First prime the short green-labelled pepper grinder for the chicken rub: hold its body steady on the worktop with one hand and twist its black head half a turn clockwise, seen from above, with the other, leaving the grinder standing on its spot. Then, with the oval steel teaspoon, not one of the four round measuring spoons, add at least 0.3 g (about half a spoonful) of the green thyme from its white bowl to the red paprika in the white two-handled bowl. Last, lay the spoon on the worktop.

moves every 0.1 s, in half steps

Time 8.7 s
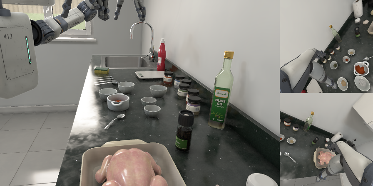C521 R465501396501600500596499473096t515488623i521606624m504606625r487607622l472604602e401483355 L488504491501600500404500528096t515512623i521394624m504394625r487393622l472396602e433499539

hold
R500504500 L500504500
R500516500e500516500 L500516500e500516500
R500532500e500532500 L500530500e500532500
R500544500e500542500 L500544500e500542500
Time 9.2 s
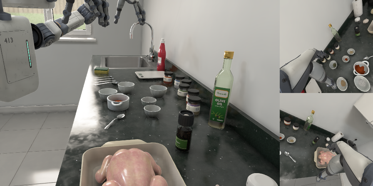C521 R465506396501600500596499473096t515488623i521606624m504606625r487607622l472604602e401487355 L488509491501600500404500528096t515512623i521394624m504394625r487393622l472396602e433502539

R500552500e500546496 L500552500e498548504
R500548500e500544498 L500548500e500546502
R500542500e500542500 L500542500e500542500
R500542500e500542500 L500542500e500542500
R500540500e500542500 L500540500e500540500
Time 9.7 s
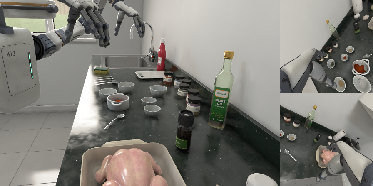C521 R465518396501600500596499473096t515488623i521606624m504606625r487607622l472604602e401499354 L488521490501600501404500528096t515512623i521394624m504394625r487393622l472396602e433515540

R500538500e500540500 L500540500e500540500
R500538500e500540500 L500538500e500540500
R500540500e500540500 L500538500e500540500
R500534500e500538502 L500534500e502536498
R500520500e500528506 L500520500e502526494
